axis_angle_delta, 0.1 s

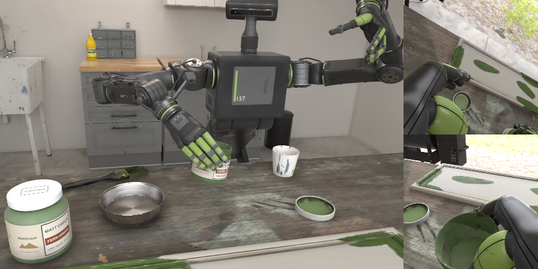R 509 -257 925, 4 63 -77, 99 8 12, 91, tips 15 -9 124, 21 101 126, 4 93 127, -12 95 121, -28 106 101. L 469 105 1201, 18 -86 -47, -85 -38 36, 96, tips 15 12 123, 21 -106 124, 4 -106 125, -13 -107 122, -28 -104 102. Camera 1247 -472 1251, -91 22 -34, 22 97 4

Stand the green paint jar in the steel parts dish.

right position: 1.0 -4.8 -0.1; rotation: 0.33 0.14 -0.93 8.5; gripper: 7.6; thumb: 0.1 2.2 0.4; index: -0.1 -1.2 0.2; middle: 0.0 -0.9 -0.1; ring: 0.0 0.0 0.0; little: 0.0 0.0 0.0
left position: 0.0 0.0 0.0; rotation: -0.52 -0.81 0.27 0.1
